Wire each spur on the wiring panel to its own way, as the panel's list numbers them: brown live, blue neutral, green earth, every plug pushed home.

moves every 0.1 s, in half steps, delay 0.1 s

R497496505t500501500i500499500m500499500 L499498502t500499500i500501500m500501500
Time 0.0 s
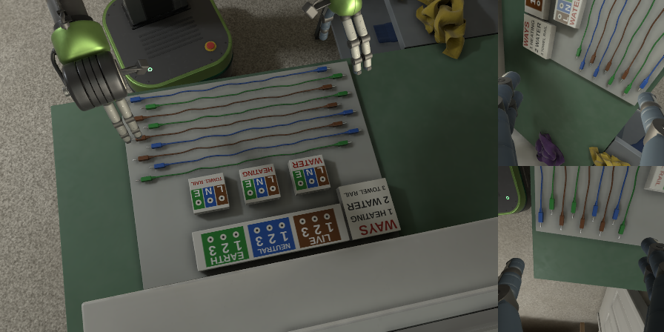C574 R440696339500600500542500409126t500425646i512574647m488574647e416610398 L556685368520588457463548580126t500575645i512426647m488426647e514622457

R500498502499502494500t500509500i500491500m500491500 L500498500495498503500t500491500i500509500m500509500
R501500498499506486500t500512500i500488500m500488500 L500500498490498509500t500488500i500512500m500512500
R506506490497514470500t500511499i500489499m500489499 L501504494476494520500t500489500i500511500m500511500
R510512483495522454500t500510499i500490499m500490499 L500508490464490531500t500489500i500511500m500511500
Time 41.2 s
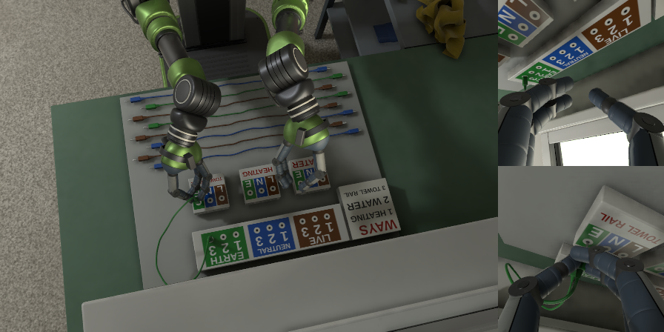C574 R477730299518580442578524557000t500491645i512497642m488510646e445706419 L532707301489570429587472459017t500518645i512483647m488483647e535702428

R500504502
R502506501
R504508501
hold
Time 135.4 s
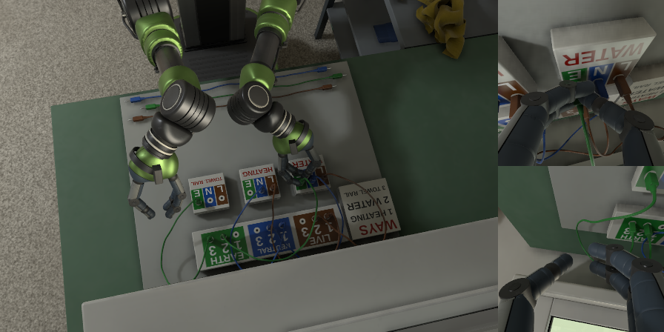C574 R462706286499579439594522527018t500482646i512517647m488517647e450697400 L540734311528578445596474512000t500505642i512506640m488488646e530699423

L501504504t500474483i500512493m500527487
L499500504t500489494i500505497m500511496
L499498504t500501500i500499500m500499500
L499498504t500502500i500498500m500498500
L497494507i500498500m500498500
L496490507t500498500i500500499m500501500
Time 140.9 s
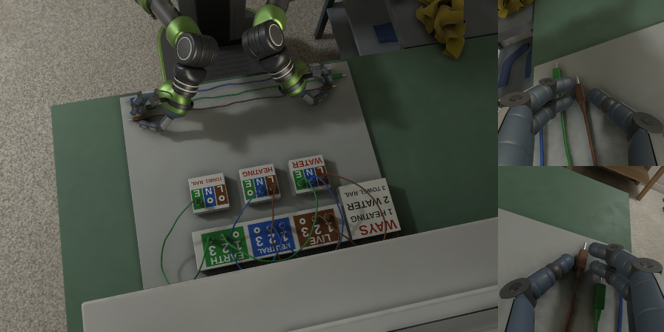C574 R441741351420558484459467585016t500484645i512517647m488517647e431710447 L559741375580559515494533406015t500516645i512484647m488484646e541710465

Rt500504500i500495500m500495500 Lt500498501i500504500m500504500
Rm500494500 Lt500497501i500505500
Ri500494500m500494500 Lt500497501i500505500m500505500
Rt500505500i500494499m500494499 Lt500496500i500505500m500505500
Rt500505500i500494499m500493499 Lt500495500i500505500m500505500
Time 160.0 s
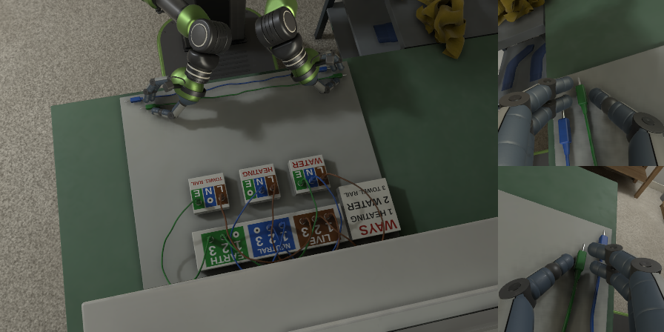C574 R449740360420558484459467585016t500483645i512516647m488517646e430710449 L567740383579559517495533406017t500518645i512483647m488483647e543710474

Rt500499500 L499506502
hold
Lt500501501
R499504502t500502501i500495500m500496500 Lt500498501i500505500m500504500
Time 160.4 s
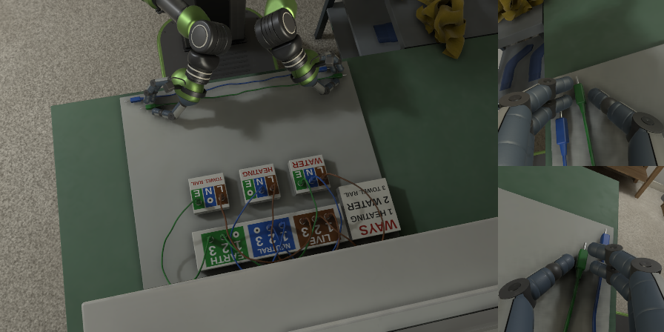C574 R449741360420558484459467585015t500484645i512516647m488517646e430710449 L567741383579559516495532405016t500516645i512483647m488483647e543710474

Rt500503501m500495500 Lt500497501m500505500
Rt500503501i500494500 Lt500496500i500505500m500505500
Rt500505500i500494500m500495500 Lt500495500i500506500m500505500
Rt500505500i500494500m500495500 Lt500495500i500505500m500505500
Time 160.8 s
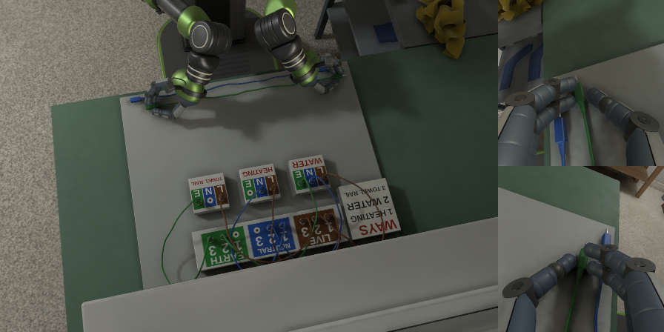C574 R449741360421558484459467585007t500487646i512510647m488512647e430710449 L567741383579559516495532405007t500513645i512489647m488488647e543710474

Rt500505500i500494500m500495500 Lt500495500i500506500m500505500
Rt500507497i500495497m500495498 Lt500498499i500501499m500501499
Rt500522487i500485491m500484492 Lt500484492i500511495m500511495
Rt500533476i500476484m500473484 Lt500471481i500521488m500522488
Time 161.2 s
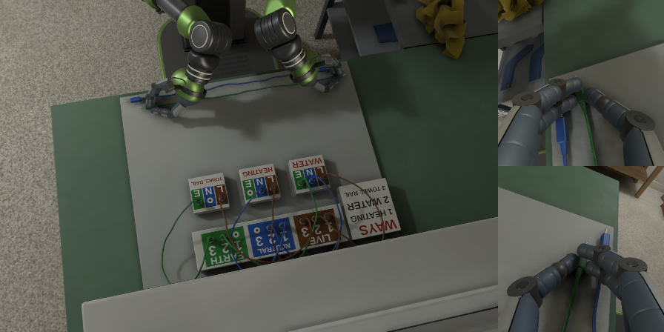C574 R449741360420558484459467585000t500490645i512503645m488511647e430710449 L567741383579559516495533406003t500511646i512493646m488490647e543710474

Rt500533475i500477485m500469481 Lt500465474i500526483m500531482
Rt500530479i500481488m500468481 Lt500468477i500520486m500532481
R499496504t500528481m500467481 L499498506t500471479i500518488m500534480
R499490504 L499492506t500471480i500516489
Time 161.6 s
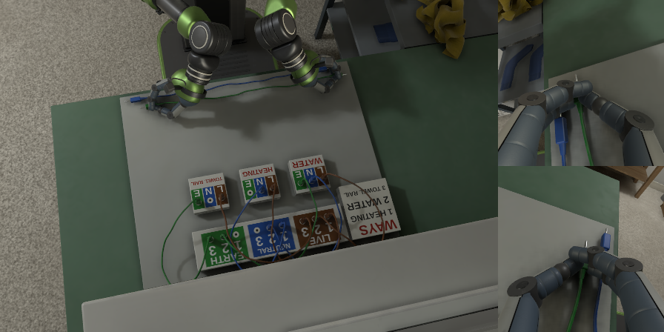C574 R449741360420558484459467585000t500494642i512496641m488512646e430710449 L567741383579559516495533406000t500506642i512504641m488488646e543710474

R501480504m500467480 L499482504
R503470503t500524485i500487492m500470483 L497470503t500473482i500515491m500533481
R505464503t500519490i500491495m500474487 L496464501t500478487i500511494m500529484
R504462501t500514493i500495497m500478489 L494462499t500483491i500507496m500525487
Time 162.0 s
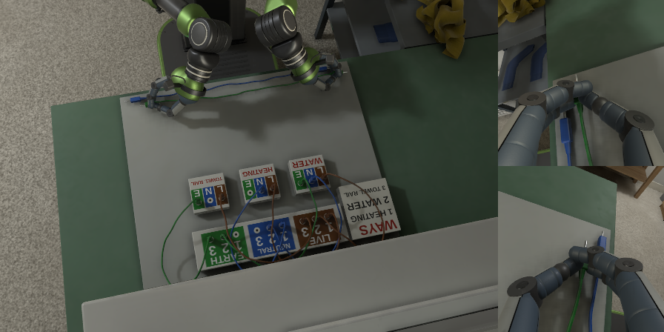C574 R449738360421559484459467585000t500494642i512496642m488512646e430710448 L566738384579559517495533406000t500506642i512503641m488488647e543710474

R502472501t500510496i500498499m500482492 L496472499t500488495i500503498m500521490
L498482500t500489496i500503499m500519491
hold
hold
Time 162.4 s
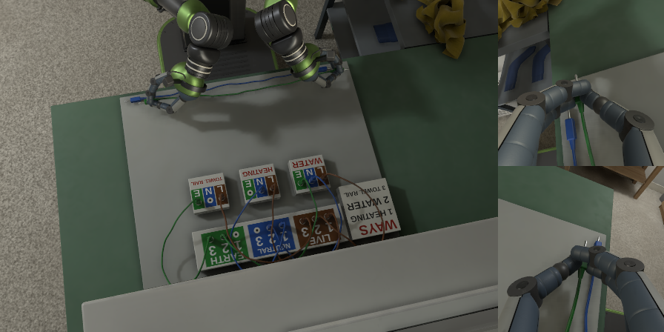C574 R450734360421559484459467585000t500492644i512498642m488512647e430710448 L566734383579559517495533406000t500507644i512501643m488488647e543710473

hold
hold
R503486495496506491500 L499486494493494506500
R507470488491512479500t500512494i500495497m500481491 L496472484483486514500
R513452476484522467500 L496452474472476523500
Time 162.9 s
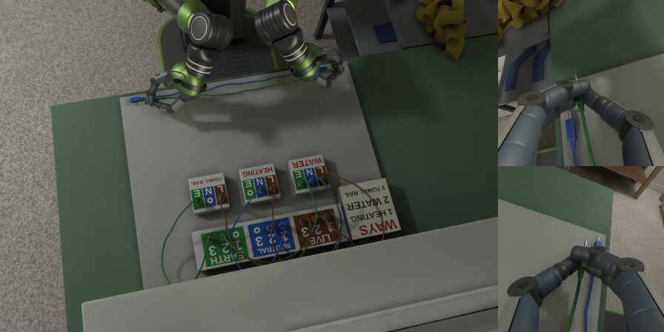C574 R450733360422560485459468586000t500492644i512498642m488512647e431710447 L566733383578560517496531405000t500507644i512502643m488488647e543710472

R518440469481528455500 L496440464464470531500
R521434458478532448500 L497434453459466536500
R525432447477534444500 L499432443454464539500
R528436434477536444500 L500434430452462542500
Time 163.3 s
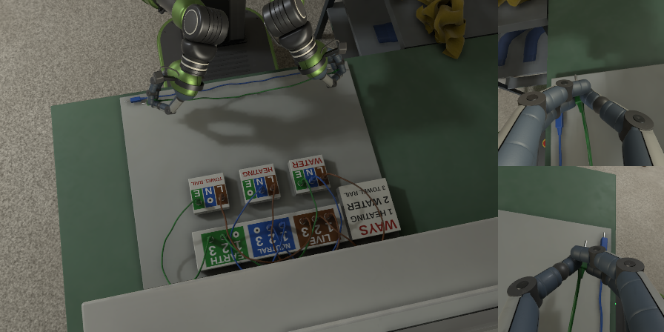C574 R453725355436576488467486593000t500493643i512498642m488512647e435710441 L565725377564575515508513401000t500507644i512502643m488488647e541710464

R531440423476536442500 L503440417452462542500
R534444414476536442500 L506444408453462544500
R537446409474534440500t500513494i500494497m500479490 L506446402453462544500t500486493i500505497m500521490
R536448408476534440500t500517491i500491495m500476487 L508448402453462544500t500482490i500508494m500524487
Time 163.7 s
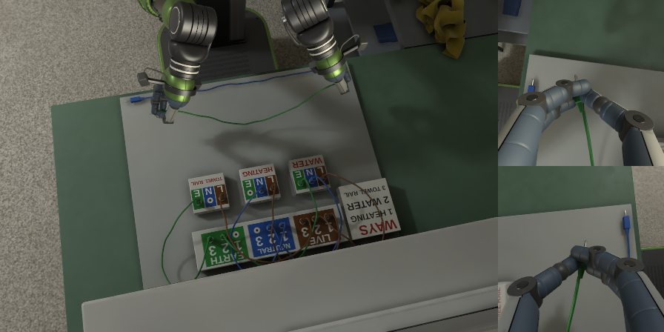C574 R459716343460591488485506599000t500493643i512498642m488512647e441709430 L565716364542591505528492404000t500507644i512502643m488488647e541709451

R536448406476534440500t500521488i500488493m500473485 L508448400453464544500t500486493i500505496m500521489
R537452403476534440500t500524486i500486492m500471483 L508452400453464544500t500483491i500508495m500524487
R539456403476534440500t500527483i500484490m500468481 L507456398453464544500t500480488i500510494m500527485
R539462401476534440500t500529480i500483488m500465478 L506460394451464544500t500476485i500513492m500530482
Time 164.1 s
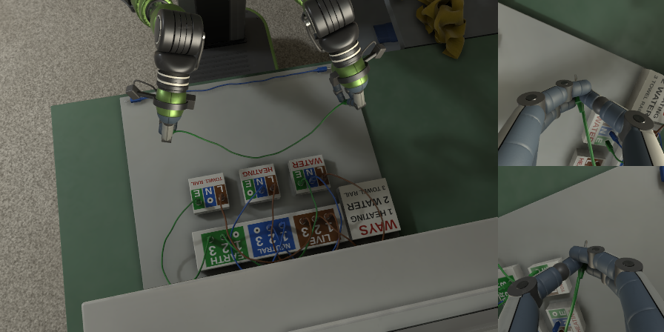C574 R465709327488597481508520598000t500493643i512496641m488511646e444706419 L565709347520597488550479416000t500507644i512502642m488488647e543706439

R540466398475532438500 L506466392451466544500t500474483i500515490m500533480
R540470396475532438500t500528481 L507468390451466544500t500471481i500517489m500535478
R542472396475532438500t500528482 L506472392451468544500t500472481m500536477
R546474399476532440500 L503476397453468544500
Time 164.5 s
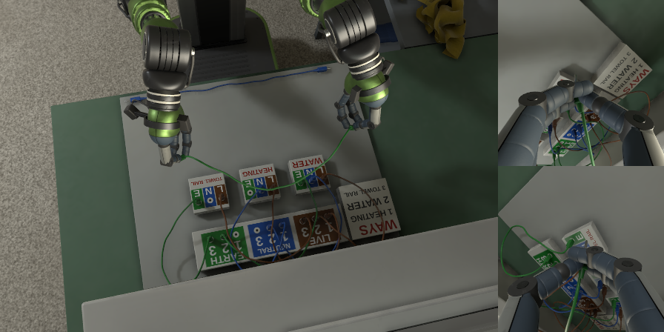C574 R472704311515594468533525591000t500494642i512495641m488512646e445704411 L566704329501594465570474434000t500506643i512504641m488488647e545704432

R554476403477536446500 L496480404456470541500
R566478411480544457500 L485490425464474533500
R580482418485552469500 L472502449472478523500
R594484427490560482500 L455516475483484514500t500474484i500514491m500535478
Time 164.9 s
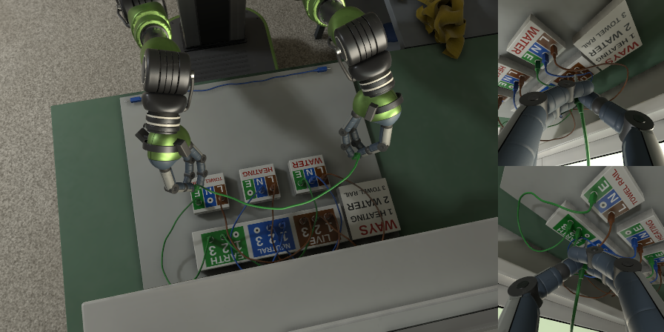C574 R481700295532583453557523579000t500494643i512495641m488512646e449700405 L565701314490583445584478451000t500506643i512504641m488488647e546702428

R606486434492566492500t500523487i500487492m500467480 L445524494491486506500t500479489i500510494m500531482
R608490442495568497500t500518491i500491495m500471484 L442528505497488503500t500485493i500506497m500527485
R603498449496566499500t500513495i500495498m500475487 L443526509498490500500t500490496i500502499m500523488
R583516460496554501500t500513494i500495497m500476487 L453520509t500490496i500501499m500522489
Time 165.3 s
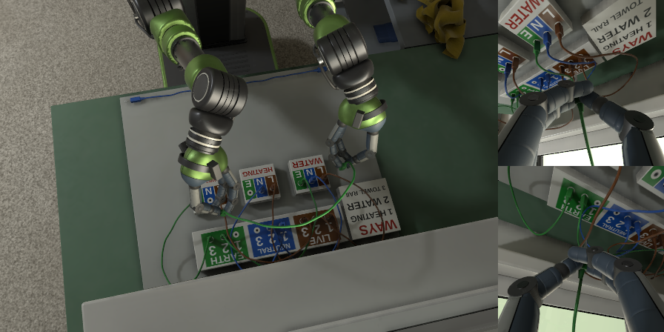C574 R495699285520580443579521557000t500493643i512495641m488511646e459693397 L558704312490579440588479458000t500507643i512504641m488489647e543703430

R559536472496540501500i500495497 L465514508500494500500i500502499
R534558486498524500500t500511495i500497498m500480489 L479506505
R515576494
R506588501 L492498502
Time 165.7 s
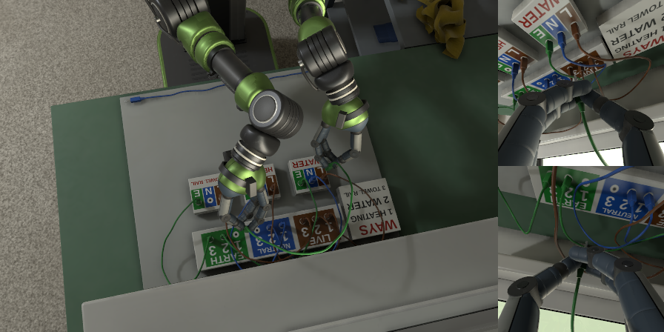C574 R506704279505579438591522535000t500492644i512496642m488511646e471682389 L552707313493579439590479462000t500508644i512502642m488489646e541704432

R500592502
R497588503 L499496502
R491580504
R483564506t500516492m500485494 L500498502
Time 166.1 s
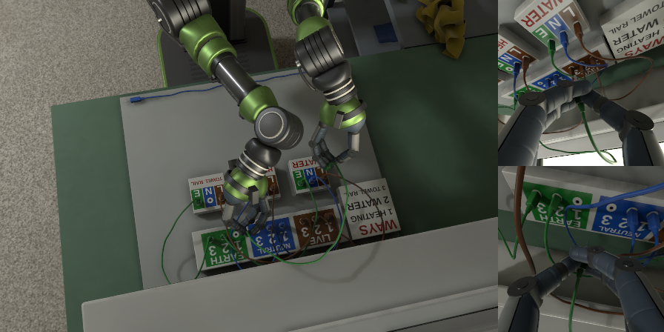C574 R506718279504579438592522534000t500492644i512496642m488511646e471683390 L551707313493579439590479462000t500508644i512503642m488489646e541704432

R476546510
R472526511 L499500502
R470514511 L499502502
R478506509
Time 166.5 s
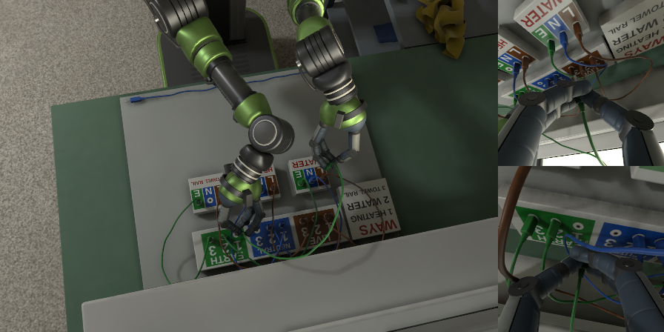C574 R503727280504579438592522534000t500493644i512497642m488512647e468686392 L551707313493579439590479462000t500508644i512503642m488489646e541704432

R483502506
R491500504
hold
hold
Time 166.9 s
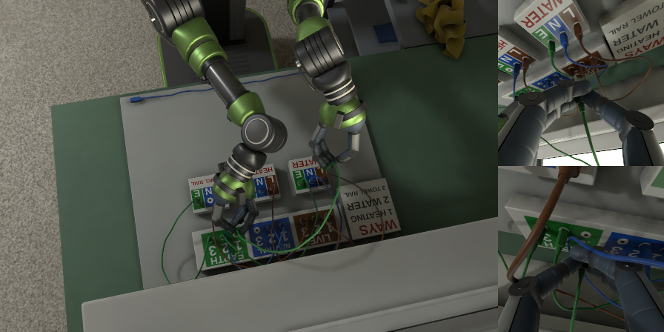C574 R501728280504579438592522534000t500493644i512497642m488512647e467688393 L551708313493579439590479462000t500508644i512503642m488489646e541704432

hold
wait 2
L496498501
hold
hold
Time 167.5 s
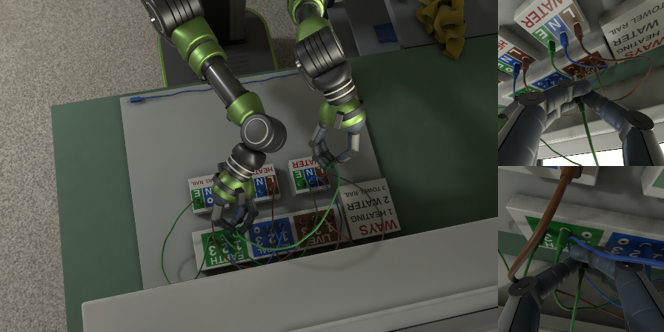C574 R500728280504579438592522534000t500493644i512497642m488512647e467688393 L551708313493579439590479462000t500508644i512503642m488489646e541704432

hold
hold
R499502502
R497506503
R497508503
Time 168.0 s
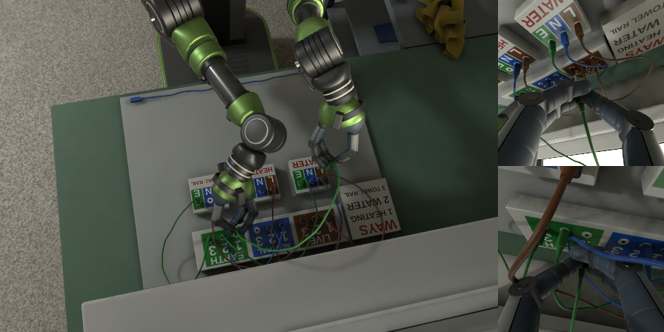C574 R500728280504579438592522534000t500493644i512497642m488512647e467688393 L551708313493579439590479462000t500508644i512503642m488489646e540704432

R496510501 Lt500490496m500522488
R498508500
R499508502
R499508502
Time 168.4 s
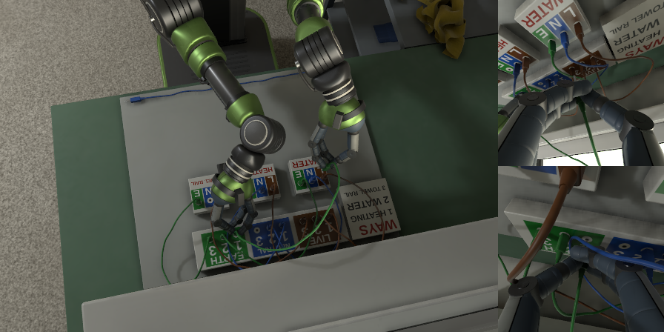C574 R500730280504579438592522534000t500493644i512497642m488512647e467688393 L551708313493579439590479462000t500508645i512503642m488490646e540704432

R499508502
hold
hold
hold
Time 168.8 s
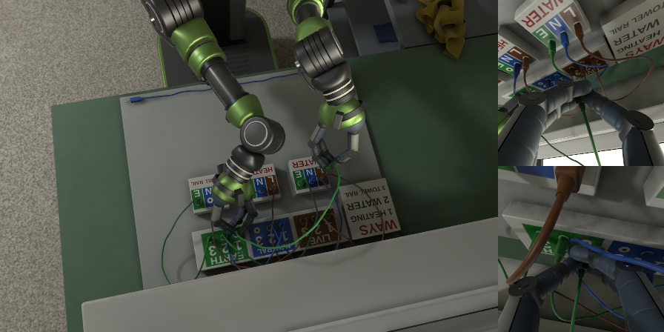C574 R500731280504579438592522534000t500493644i512497642m488512647e467688393 L551707313493579439590479462000t500509645i512503642m488490646e540704432

hold
Rt500517490i500493496m500481491
Rt500520488i500491495m500478490
Rt500523486i500488494m500475488
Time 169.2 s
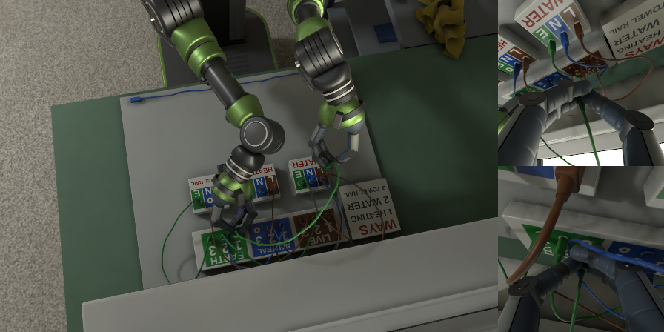C574 R500731280504579438592522534000t500494643i512497642m488512647e467688393 L551708313493579439590479462000t500509645i512503642m488490646e540704432

R498500500t500521488i500490495m500477489
R498504500t500515492i500495498m500481492
R496508499i500495497
R496514501t500519489i500492495m500478490
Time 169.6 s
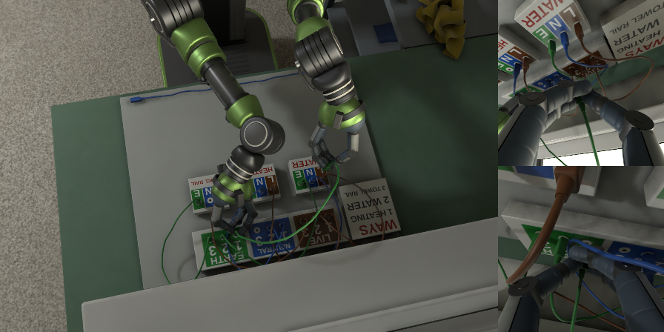C574 R500731280504579438592522534000t500494643i512496642m488512647e467688393 L551708313493579439590479462000t500509645i512503642m488490646e540704432

R496520501t500523486i500489493m500475488
R496524501t500526483i500486491m500472485
R496528501t500528480i500484490m500469483
R494532501t500531477i500482488m500467481
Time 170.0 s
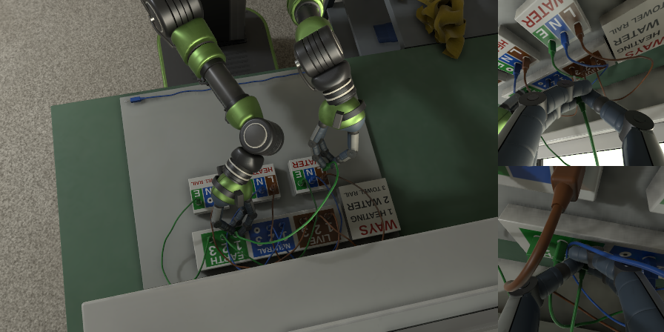C574 R500733280504578438592522534000t500495642i512495641m488512647e467687393 L551707314493579439590479462000t500509645i512503642m488490646e540704432

R494532501t500530478
R494530501
R494528501
R494518501
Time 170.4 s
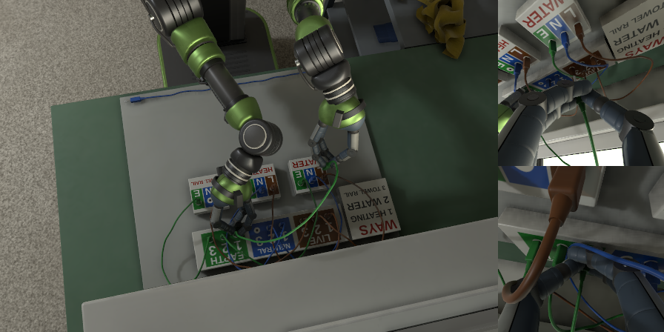C574 R500734280505577437592522533000t500496641i512495641m488513647e467687393 L551707314493579439590479462000t500509645i512503642m488490646e540704432

R497508503
R497504503
hold
hold
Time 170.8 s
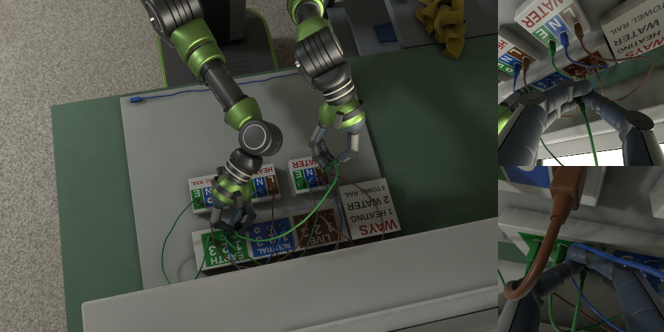C574 R500734280504578438592522534000t500496641i512494641m488513647e467688393 L551708313493579439590479462000t500509645i512503642m488490646e540704432

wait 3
R499502502t500526482i500487491m500468483
R500498502t500513493i500499498m500480491
R501498504t500496502i500514504m500495497
R503496503t500489504i500518505m500500499
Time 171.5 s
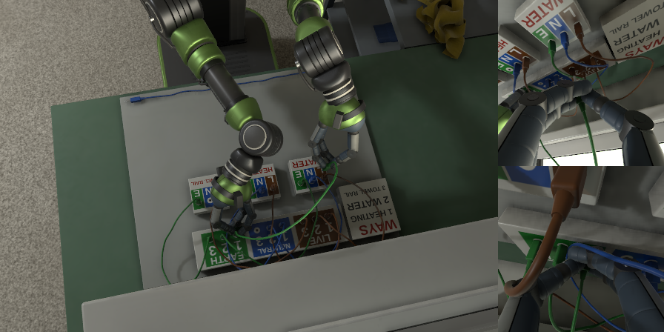C574 R500734280504578438592522534000t500496641i512496641m488514647e467687393 L551708313493579439590479462000t500509645i512503642m488490646e540704432

R501494506t500488504i500516505
R502490508t500487504i500513504m500501500
R498486511t500488503i500509502m500503500
R496480511t500489502i500508502
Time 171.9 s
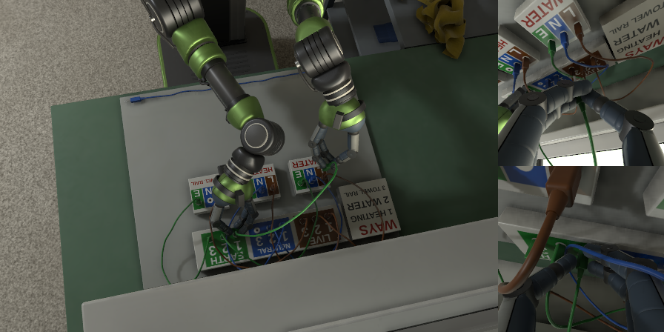C574 R500733281504579438592522534011t500485645i512512646m488514647e467688393 L551708313493579439590479462000t500509645i512503642m488490646e540704432

R493472514i500504501
R488462517t500493501i500501500
R478450519i500499500
R463434519t500502500
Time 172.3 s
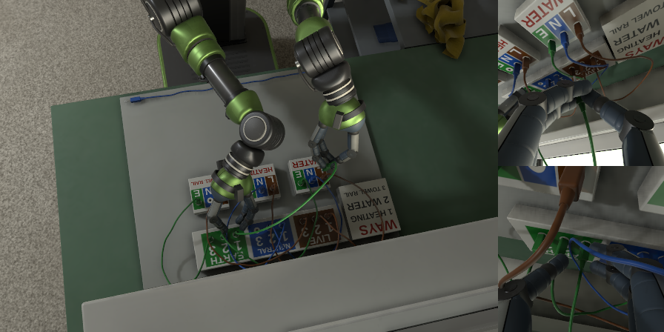C574 R499728283504579438592522534024t500476647i512517647m488517647e465690396 L551708313493579439590479462000t500509645i512503642m488490646e540704432

R440422514t500505499
R416418511t500505499
R390426503t500504499
R368440498 L496498501
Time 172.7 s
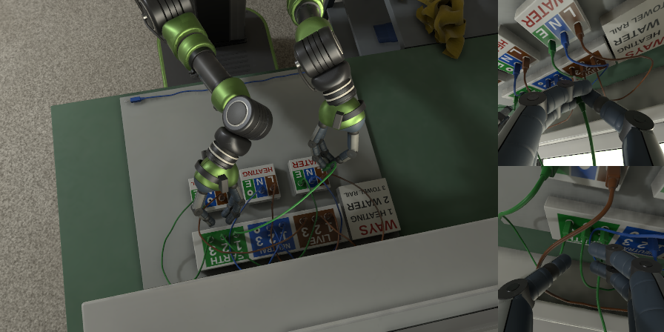C574 R488716285504579438592522534018t500481646i512517647m488517647e460694399 L551708313493579439590479462000t500509645i512503642m488490646e540704432

R348458492 L481498496508492500500
R335468489 L460498489519484502500
R329478486 L433498478531474501500
R324480485 L412496473539464501500
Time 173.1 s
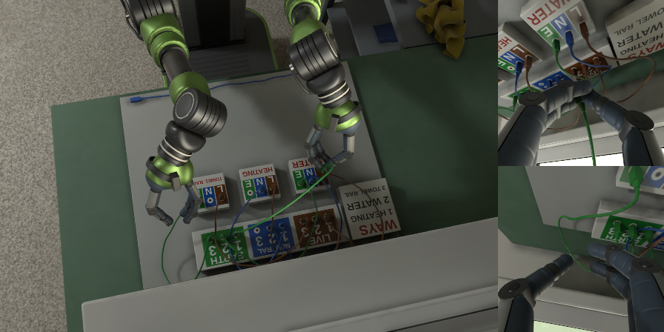C574 R464710283504579439592521534017t500482645i512517647m488517647e449698400 L546708312496583445593482467000t500509645i512503642m488490646e538701426

R326482485 L395494471541458499500
R330480484 L383494474538454497500t500485493i500506497m500524487
R347482488 L376494477527450494500t500481490i500508495m500527485
R371484491 L371496483514450491500t500477487i500511493m500529482
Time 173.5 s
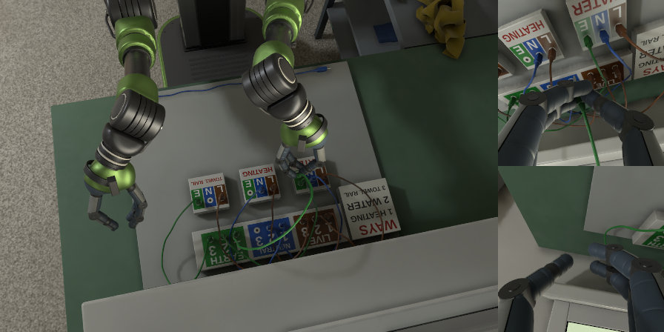C574 R437708280504579439592521534017t500482645i512517647m488517647e439699400 L530708307508593464598487486000t500508645i512504642m488490646e527689409

R408488494 L378504489501452485500t500474484i500513491m500532479
R442490497 L391518492490458484500t500479489i500509495m500529483
L420540498478468487500t500486493i500504497m500525486
L447560500471480488500t500490496i500501499m500522488
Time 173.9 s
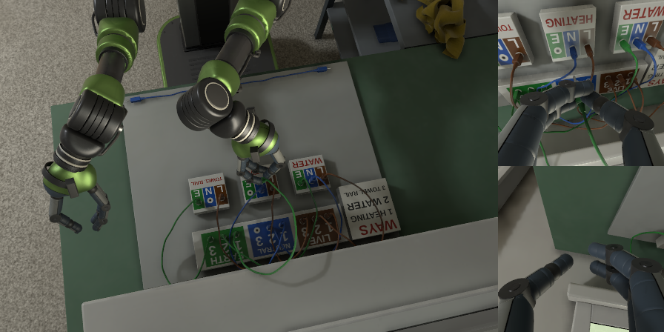C574 R425707279504579438592521534017t500482645i512517647m488517647e435699400 L512710305523591465597479510000t500508644i512505641m488490646e514679402

L474576504465488492500i500501499
L489580505466496494500
L495574505470498495500
L499560504479500497500
